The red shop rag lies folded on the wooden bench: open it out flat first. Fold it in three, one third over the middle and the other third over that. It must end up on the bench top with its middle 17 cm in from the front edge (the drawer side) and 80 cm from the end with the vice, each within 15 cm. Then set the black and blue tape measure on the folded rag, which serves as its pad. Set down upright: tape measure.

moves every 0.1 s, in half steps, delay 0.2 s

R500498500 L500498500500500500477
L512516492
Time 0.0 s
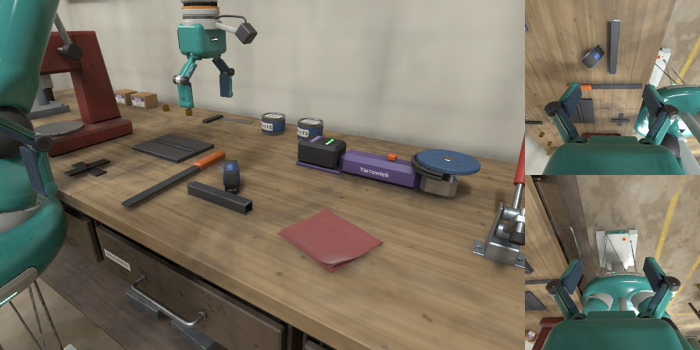C525 R442537301500600500444500417096e371482297 L475535397500600500444500417096e405471413

L532546477500500500460
L547564468500500500460
R500498500 L550568465500500500460
L548566465500500500460
L548564465499500497460
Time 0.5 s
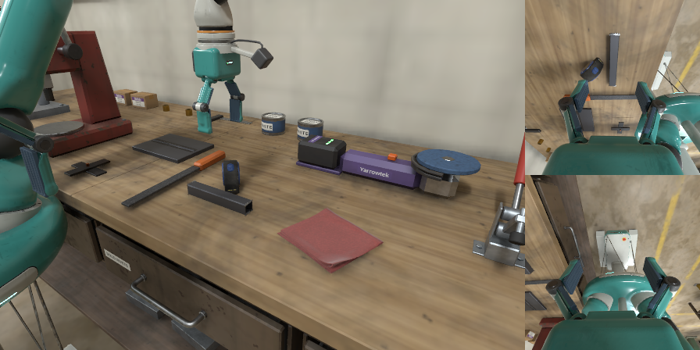C525 R443537301500600500444500417096e371482297 L483546392499600500444500417070e413474411

L548566466499500497461
L547566468500500500474
L541566472
L532566477
L519548487
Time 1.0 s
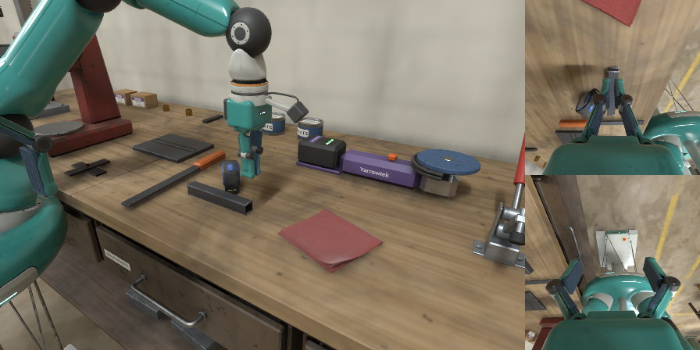C525 R443537301500600500444500417096e371482297 L496565382499600500444500417005e430485404

L508518497
hold
L497496501
hold
L496514500
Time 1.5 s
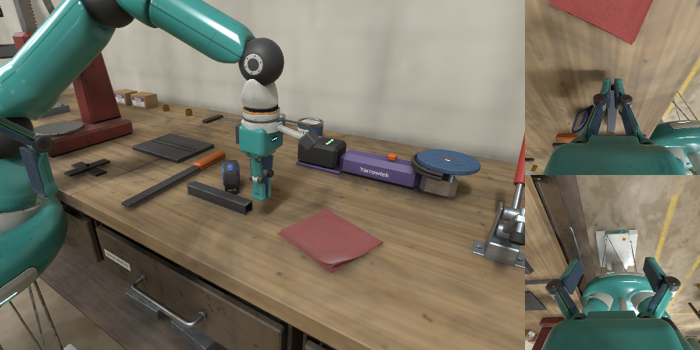C525 R442537301500600500444500417096e371482297 L500573380500600500444500417006e436491401

L489538504
L480542511
L473528516
L470512519
L469500521
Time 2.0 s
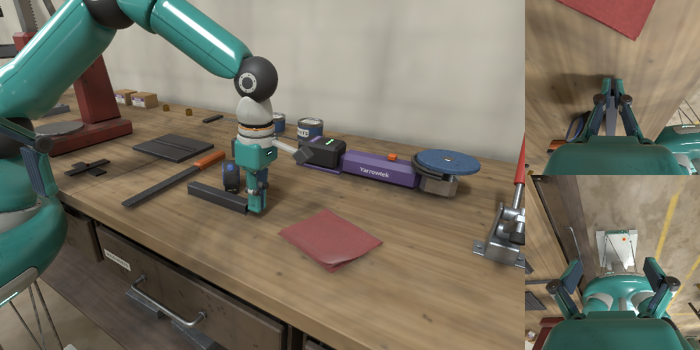C525 R443537301500600500444500417096e371482297 L497581381499600500444500417005e437491402

L468498523
L468496523
L473498516
hold
hold
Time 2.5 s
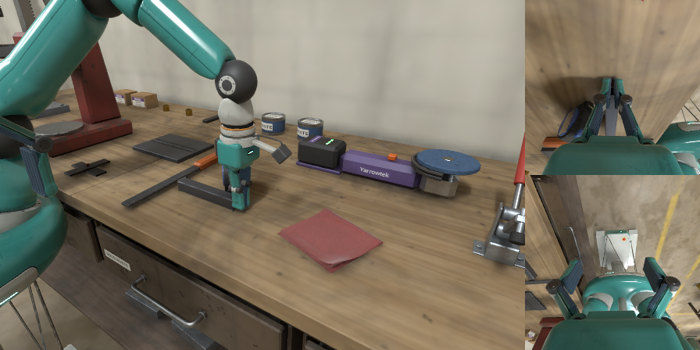C525 R442537301500600500444500417096e371482297 L489582387500600500444500417005e431487406

hold
hold
hold
L499494502
hold
hold
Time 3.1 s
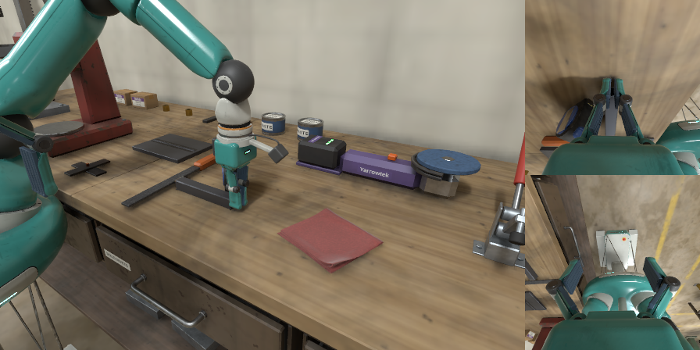C525 R442537301500600500444500417096e371482297 L488582387500600500444500417006e430486407

L501490498500500500503
L519462487
L540434474497504497509
L560442463494510493500
L574462456491516490510
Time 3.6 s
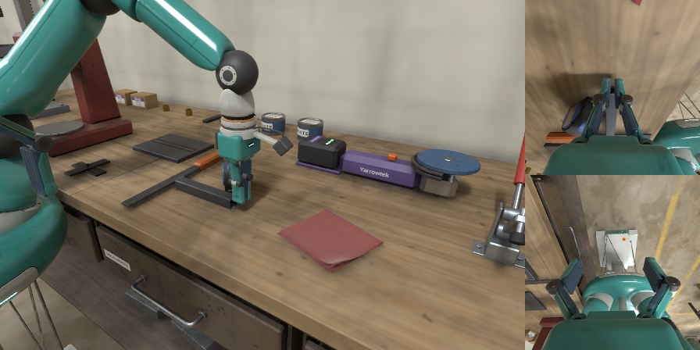C525 R442537301500600500444500417096e371482297 L491576385500600500444500417008e430486406

L584478454488520488500
L585480450486520487510
L585480450487520485500
L584480454487520485511
L575484459489518486500
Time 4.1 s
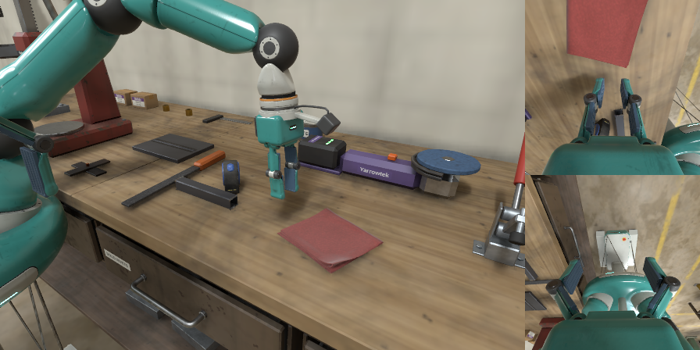C525 R443537301500600500444500417096e371482297 L513567372509599489431498428030e439493399

L565486463490516489500
L553486469493514490500
L531490483496508494500
hold
hold
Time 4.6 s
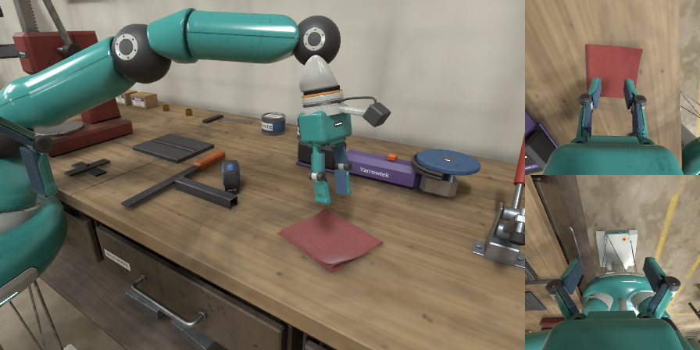C525 R443537301500600500444500417096e371482297 L531564362516596479420500440038e450512389

hold
hold
L500502500
L497528497504500502500
L495556496507502505500
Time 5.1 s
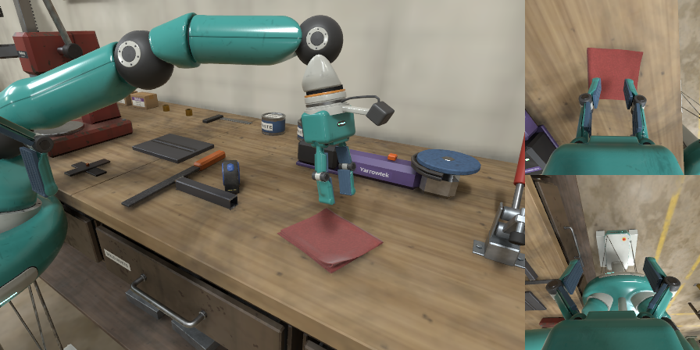C525 R443537301500600500444500417096e371482297 L531564362516596478420500440038e451515388

L496568494507504505500
L500564496507502503500
L498542499
L498516499500500500500
L499506502
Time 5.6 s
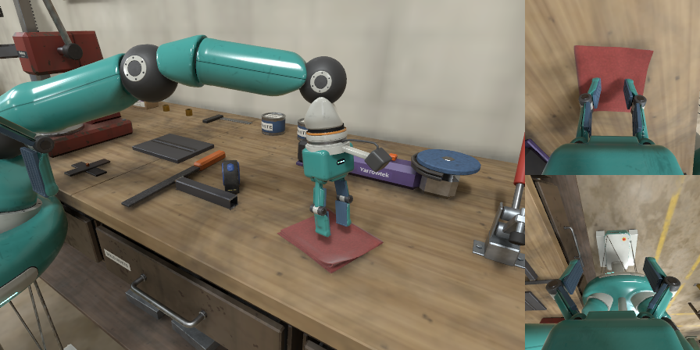C525 R443537301500600500444500417096e371482297 L531580360512598483419500441038e453520386

L499508502
hold
hold
hold
hold
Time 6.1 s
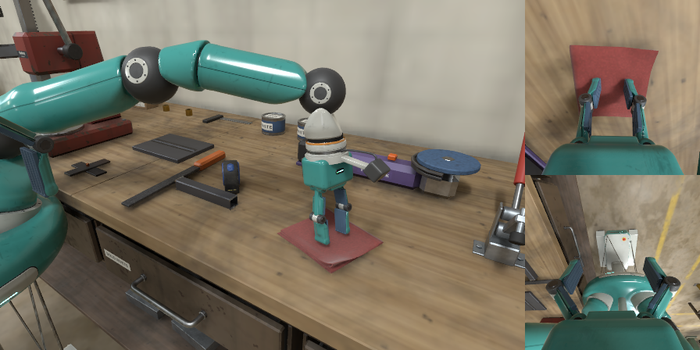C525 R443537301500600500444500417096e371482297 L531582361512598483419500441038e454521386

L500502500
L500504500
L497502501
hold
hold
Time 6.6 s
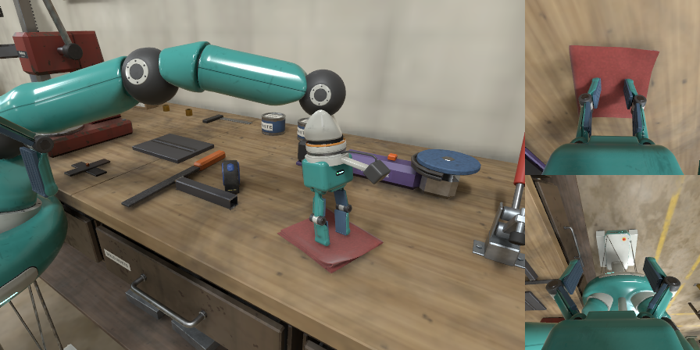C525 R443537301500600500444500417096e371482297 L531583361512598483419500441038e454521386

hold
L500498500
hold
L500500500
L499504502
L499504502
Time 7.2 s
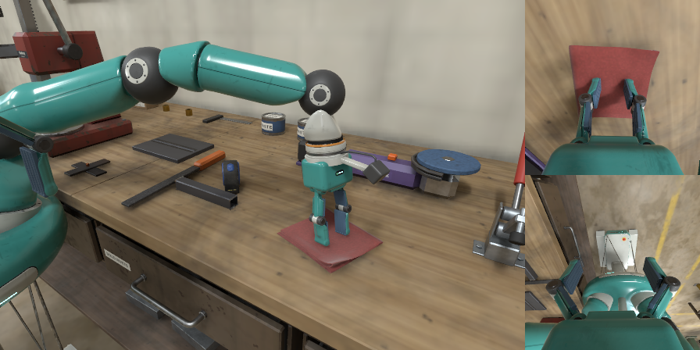C525 R442537301500600500444500417096e371482297 L531583361512598483419500441038e454521386

hold
hold
L484502502500496500500
L468500503500492500500
L448500503500488500500
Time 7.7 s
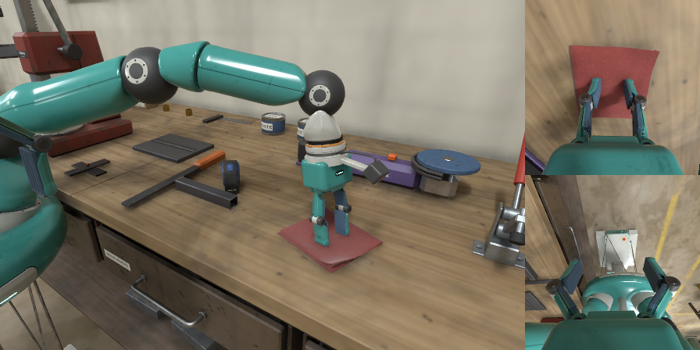C525 R442537301500600500444500417096e371482297 L531583361513598483419500441038e454521386

L435500504500484500500
L429500503499482502500
L428500505501482503500
L430500506502482501500
L430500504500482500500
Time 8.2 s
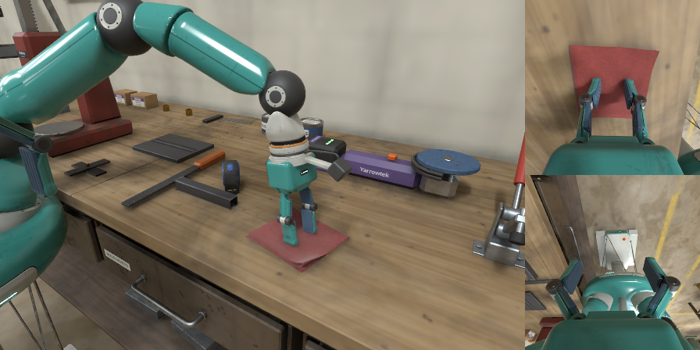C525 R442537301500600500444500417096e371482297 L515583362515598485429500430038e445502393

L429500503499482502500
L432500505499482502500
L446500504500486500500
L460500502500490500500
L479500502
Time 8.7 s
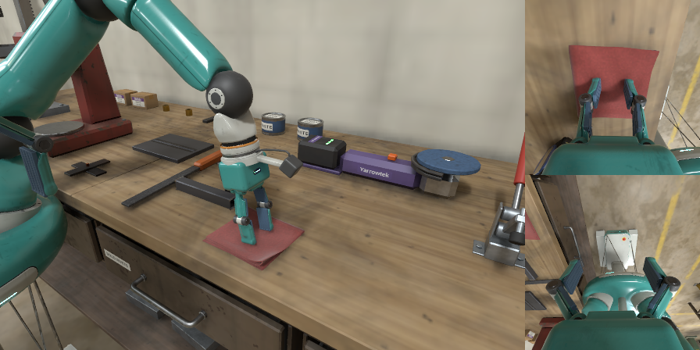C525 R442537301500600500444500417096e371482297 L497583363517598487441500419038e434488398

L493500501501498503500
hold
L500500500500500500500
hold
hold
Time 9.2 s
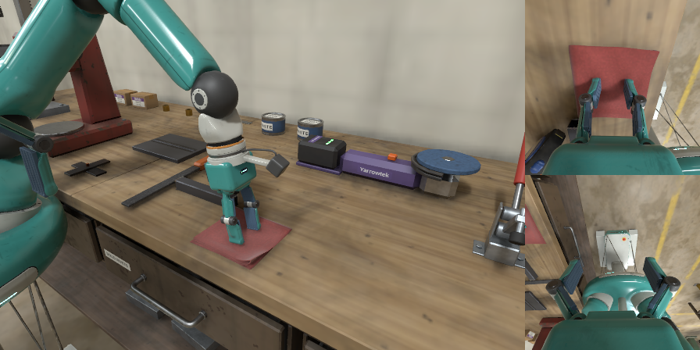C525 R442537301500600500444500417096e371482297 L493583363517598488444500417038e431485399

L494468480506500507500
L484440458511500516500
L475440434514500522500
L470460425515500524500
L480480452511500516500
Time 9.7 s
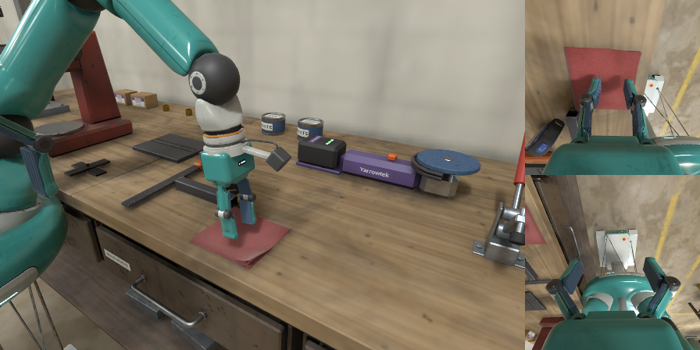C525 R442537301500600500444500417096e371482297 L490575357510599493444500417038e430484396

L492492483504500506500
hold
hold
L521512492
L541526486
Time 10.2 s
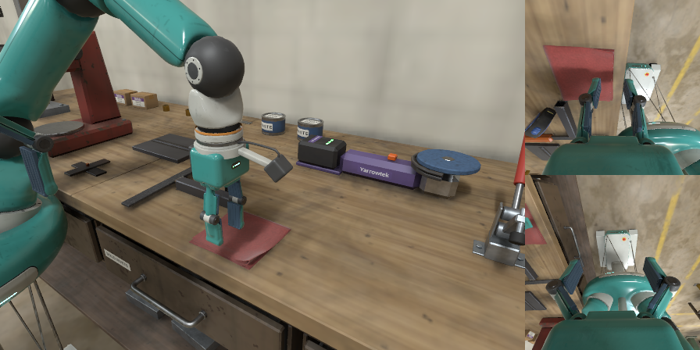C525 R442537301500600500444500417096e371482297 L486572348500600500444500417038e432487388

L536540488
L518544495
L505532498
L502516501501500498488
L502504505
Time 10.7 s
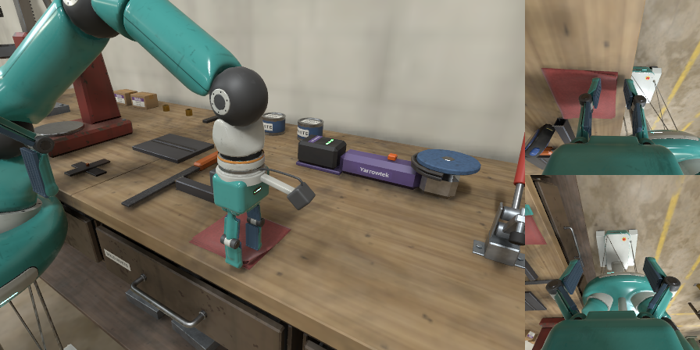C525 R443537301500600500444500417096e371482297 L493581346499600500444500417038e439494383

L505498509498500499476
L506496511
L507496514500500500477
L507496514
L506498511
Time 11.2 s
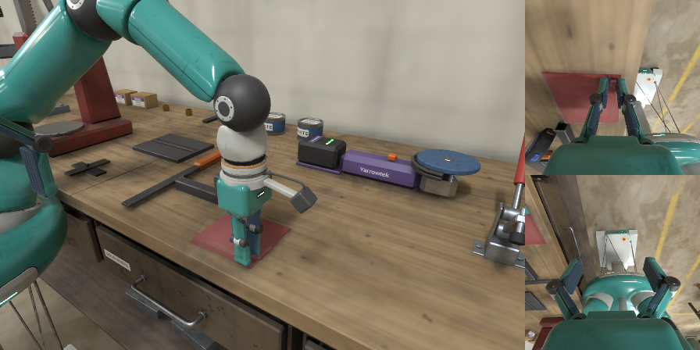C525 R442537301500600500444500417096e371482297 L495583348500600500444500417013e440495384

hold
hold
L500498500
hold
hold
hold
